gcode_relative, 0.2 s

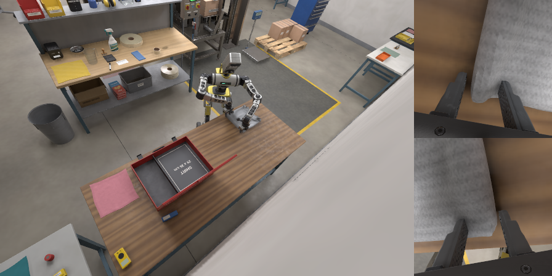R 349 39 36, -4 18 -98, 54 -82 -18, 42. L 550 169 19, -15 11 -98, -54 83 17, 43. Base. Camera 1732 -506 1512, -58 16 -80, 8 99 13

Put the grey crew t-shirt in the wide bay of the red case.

T1 G91 G1 X0.3 Y0.7 Z-0.9
T2 G91 G1 X0.1 Y0.0 Z-0.6
